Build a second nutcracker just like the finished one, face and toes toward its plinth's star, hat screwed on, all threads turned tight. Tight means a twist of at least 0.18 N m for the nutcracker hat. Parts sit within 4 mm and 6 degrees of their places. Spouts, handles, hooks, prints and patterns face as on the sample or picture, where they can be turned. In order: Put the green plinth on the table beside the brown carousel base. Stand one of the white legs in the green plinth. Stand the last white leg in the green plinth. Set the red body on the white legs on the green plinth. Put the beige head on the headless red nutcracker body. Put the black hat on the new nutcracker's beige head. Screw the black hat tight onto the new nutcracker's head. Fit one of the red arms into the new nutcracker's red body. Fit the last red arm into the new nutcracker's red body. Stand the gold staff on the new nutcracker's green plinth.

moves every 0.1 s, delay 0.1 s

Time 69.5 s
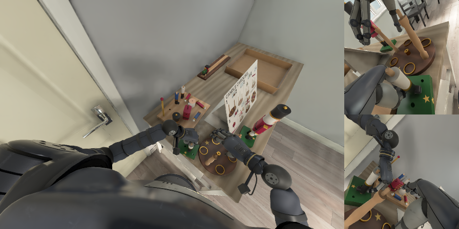C556 R557637299486588545443456569096t515488623i521606624m504606625r487607622l472604602e585620185 L527664310505600499400505492000t517453620i523444623m505450621r490457556l478458551e427628281 E517556

Lt498505504m501499503
Lt499498501m500503501
L500500500t501492498i499505499m500503499
Lt502482493i498512497m499508496r500500497l500500498
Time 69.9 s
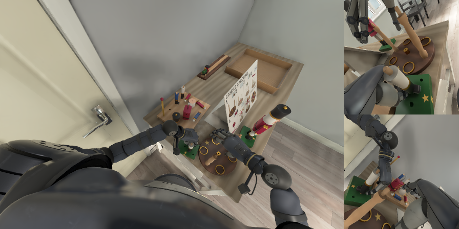C556 R557637299486588545443456569096t515488623i521606624m504606625r487607622l472604602e585620185 L527665309505600498400505492002t515459624i524439625m506447625r490459566l479461559e427628281 E517556

Lt502480490i498513496m499509494r500500498l501500498
L500499502t501492495i500505498m500503497
L499495503t499510500i501495500m501491500r500500501l500500501
L499485504t499519502i501490501m501485501r500500502
